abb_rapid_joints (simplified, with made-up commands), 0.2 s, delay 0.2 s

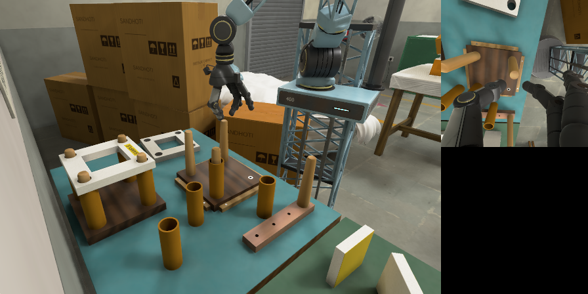R joints -35 28 -69 132 35 47 132, 462 -178 1122, -6 1 -100, -98 17 6, 32, tips 0 -29 175, 30 103 173, 0 27 178, -30 103 173. Torso joints 628. Base. Camera 1186 343 1453, -70 -53 -47, -60 80 0
MoveAbsJ [-35.2,27.6,-69.0,131.6,34.6,46.8,131.8], v10, fine, tool0;
g_MoveTo 32.0;
Set_thumb [0.0,-28.7,175.4];
Set_index [30.3,103.3,172.8];
Set_middle [0.0,26.6,177.8];
Set_ring [-30.3,102.6,173.1];
Set_torso [627.7];
Set_base [0.0,0.0,0.0];

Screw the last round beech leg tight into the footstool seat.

MoveAbsJ [-43.7,19.6,-62.3,133.5,22.0,41.4,110.3], v300, fine, tool0;
g_MoveTo 40.0;
Set_thumb [0.0,-33.1,175.2];
Set_index [30.3,123.7,157.4];
Set_middle [0.0,31.2,177.8];
Set_ring [-30.3,121.8,159.9];
Set_base [-0.1,0.0,0.0];
